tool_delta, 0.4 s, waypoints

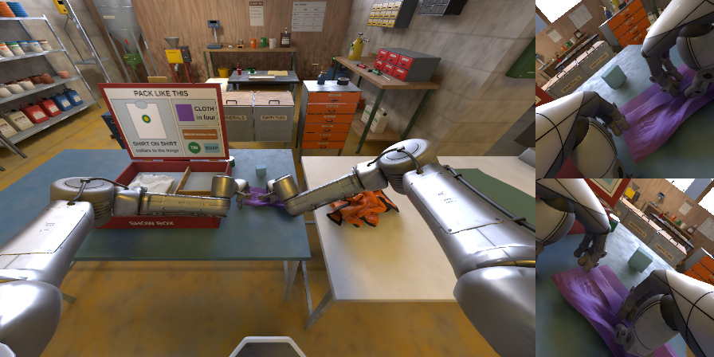R 17 634 551, -3 100 6, -21 -6 98, 11, tips 18 43 130, 24 66 133, 6 73 134, -11 76 132. L -110 632 552, 3 100 5, -21 5 -98, 64, tips 12 -7 133, 25 -88 135, 6 -88 135, -12 -88 131. Base. Head 0 42. Camera 649, 0 67 74, 100 0 0

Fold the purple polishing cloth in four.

R500505501501500500509t498491503i501503501m500499501r500492500 L499495502500500500478t501489501i500500500m500500500r500500500 B500500500
